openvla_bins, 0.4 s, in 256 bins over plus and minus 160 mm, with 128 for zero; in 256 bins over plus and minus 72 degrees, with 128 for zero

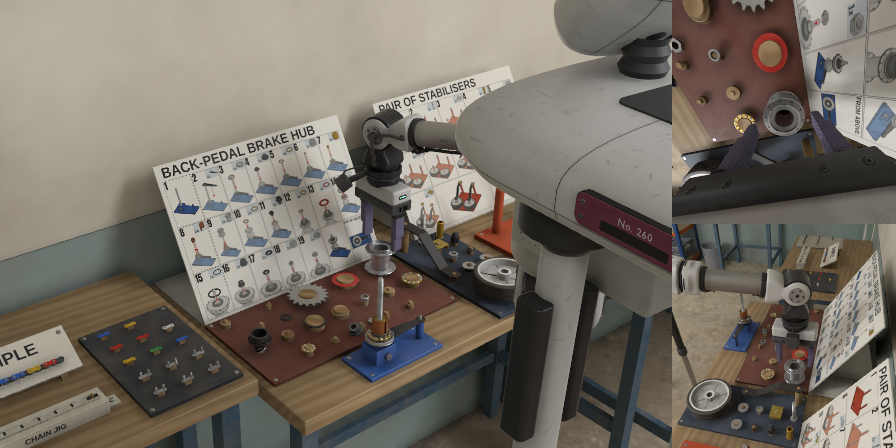R 89 23 1820, 0 88 47, -62 -37 69, 73. Camera 948, 1 -88 -47

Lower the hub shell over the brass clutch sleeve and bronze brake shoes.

127 142 136 127 128 128 170
